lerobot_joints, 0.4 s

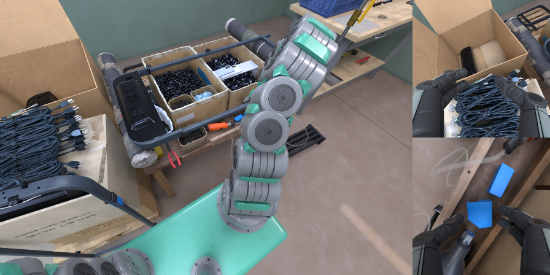R joints 36 16 16 22 -17 16 -79, 450 -618 734, 6 15 -99, 84 53 14, 56, tips 0 -37 145, 12 36 147, -12 36 147. L joints 18 3 -2 23 30 12 29, 706 322 1196, 74 -3 -67, -32 -89 -31, 45, tips 0 31 146, 12 -30 146, -12 -30 147. Camera 10 -37 1478, 46 -29 -84, -53 -85 0
{"right_j1.pos": 35.9, "right_j2.pos": 16.0, "right_j3.pos": 15.6, "right_j4.pos": 21.9, "right_j5.pos": -17.3, "right_j6.pos": 15.7, "right_j7.pos": -79.1, "right_grip.pos": 44, "right_thumb_x.pos": 0.0, "right_thumb_y.pos": -37.3, "right_thumb_z.pos": 145.4, "right_index_x.pos": 11.5, "right_index_y.pos": 35.9, "right_index_z.pos": 146.5, "right_middle_x.pos": -11.5, "right_middle_y.pos": 35.9, "right_middle_z.pos": 146.5, "left_j1.pos": 17.8, "left_j2.pos": 2.9, "left_j3.pos": -1.7, "left_j4.pos": 23.2, "left_j5.pos": 29.8, "left_j6.pos": 11.9, "left_j7.pos": 29.0, "left_grip.pos": 35, "left_thumb_x.pos": 0.0, "left_thumb_y.pos": 31.5, "left_thumb_z.pos": 145.6, "left_index_x.pos": 11.5, "left_index_y.pos": -30.3, "left_index_z.pos": 146.5, "left_middle_x.pos": -11.5, "left_middle_y.pos": -30.1, "left_middle_z.pos": 146.9}

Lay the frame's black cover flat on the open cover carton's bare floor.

{"right_j1.pos": 35.7, "right_j2.pos": 14.8, "right_j3.pos": 15.4, "right_j4.pos": 21.5, "right_j5.pos": -17.2, "right_j6.pos": 17.5, "right_j7.pos": -78.6, "right_grip.pos": 45, "right_thumb_x.pos": 0.0, "right_thumb_y.pos": -37.4, "right_thumb_z.pos": 145.3, "right_index_x.pos": 11.5, "right_index_y.pos": 35.4, "right_index_z.pos": 146.6, "right_middle_x.pos": -11.5, "right_middle_y.pos": 35.5, "right_middle_z.pos": 146.6, "left_j1.pos": 17.8, "left_j2.pos": 2.9, "left_j3.pos": -1.7, "left_j4.pos": 23.2, "left_j5.pos": 29.8, "left_j6.pos": 11.9, "left_j7.pos": 29.0, "left_grip.pos": 35, "left_thumb_x.pos": 0.0, "left_thumb_y.pos": 31.8, "left_thumb_z.pos": 145.5, "left_index_x.pos": 11.5, "left_index_y.pos": -30.4, "left_index_z.pos": 146.4, "left_middle_x.pos": -11.5, "left_middle_y.pos": -30.2, "left_middle_z.pos": 146.9}
